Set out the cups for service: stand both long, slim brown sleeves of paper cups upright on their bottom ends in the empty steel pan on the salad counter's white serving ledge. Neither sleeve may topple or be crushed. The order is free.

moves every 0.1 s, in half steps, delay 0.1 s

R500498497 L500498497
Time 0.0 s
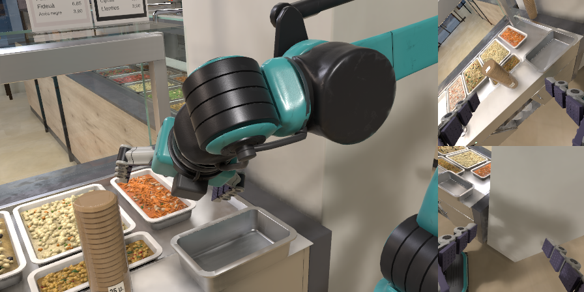C522 R651559467440564549558492581116e655503336 L482565373468564570593534512116e598509372

L490502507500496497500
L474510521499492491500
L452520539497484485500
L433528553495478479500
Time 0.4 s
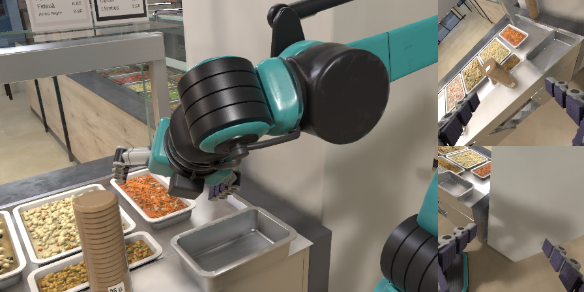C522 R651559467440564549558492581116e655503336 L479567376468565569594530515116e597508369

L417536567492474476500
L404540576492470471500
L401544581491468470500
L401542581491466470500
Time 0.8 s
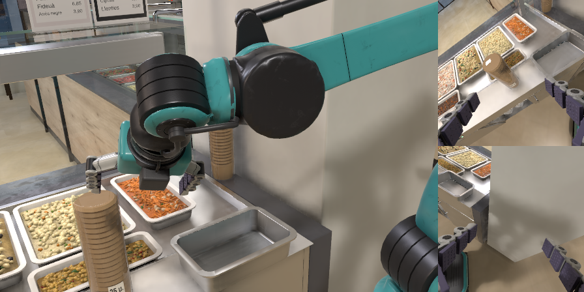C522 R651559467440563549558492581116e655503336 L464573387469573561594516529116e587505361

L409538575493470473500
L419534566494472477500
L434528555496476481500
L447522546496480484500
